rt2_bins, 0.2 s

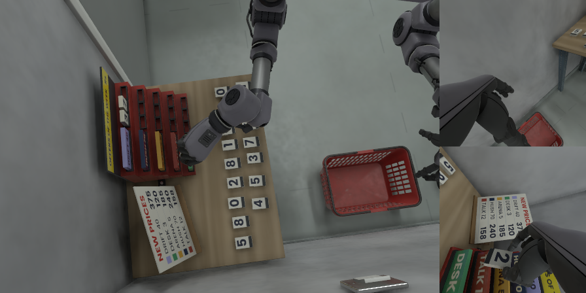R 407 -387 170, 3 -63 -77, 95 -23 22, 17, tips 15 24 124, 22 67 125, 5 45 63, -12 42 56, -28 39 51. L 334 258 187, -17 -8 -98, -98 -10 18, 96, tips 15 12 123, 26 -105 124, 5 -106 125, -16 -106 122, -40 -102 103. Base. Camera 590 -263 1101, -22 -3 -98, -13 99 0

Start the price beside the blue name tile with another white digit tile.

0 101 96 143 88 119 142 250 128 128 128 128 128 128 128 128 128 128 128 128 128 128 128 128 128 128 128 128 128 0 128 128 128 128 128 128 128 128 128 128 128 128 128 128 128 128 128 128
